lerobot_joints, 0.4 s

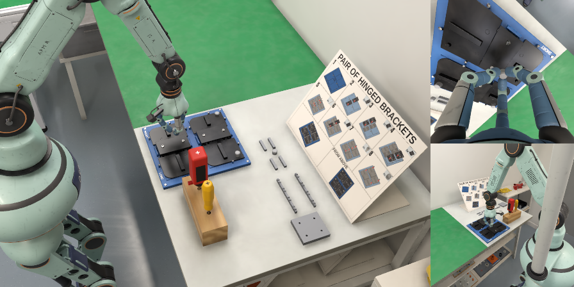R joints -6 32 121 -2 23 -85, 406 45 879, 0 0 -100, -5 100 0, 11, tips 0 -12 146, 12 7 147, -12 7 146. Torso joints 310. Base. Camera 178 -951 1927, 23 63 -74, 94 -35 -1
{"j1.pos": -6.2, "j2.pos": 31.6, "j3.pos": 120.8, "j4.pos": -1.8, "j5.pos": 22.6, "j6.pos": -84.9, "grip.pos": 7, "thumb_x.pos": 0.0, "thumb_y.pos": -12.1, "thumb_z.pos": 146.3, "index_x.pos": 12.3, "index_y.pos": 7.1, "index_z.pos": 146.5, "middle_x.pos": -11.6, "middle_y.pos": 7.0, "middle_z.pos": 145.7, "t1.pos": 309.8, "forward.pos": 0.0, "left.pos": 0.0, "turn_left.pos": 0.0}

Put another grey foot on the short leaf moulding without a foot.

{"j1.pos": -11.8, "j2.pos": 34.4, "j3.pos": 115.4, "j4.pos": -2.5, "j5.pos": 25.1, "j6.pos": -105.2, "grip.pos": 0, "thumb_x.pos": 0.0, "thumb_y.pos": -1.4, "thumb_z.pos": 140.6, "index_x.pos": -1.6, "index_y.pos": -2.5, "index_z.pos": 138.4, "middle_x.pos": 0.2, "middle_y.pos": 0.0, "middle_z.pos": 138.8, "t1.pos": 309.7, "forward.pos": 0.2, "left.pos": 0.0, "turn_left.pos": 0.0}
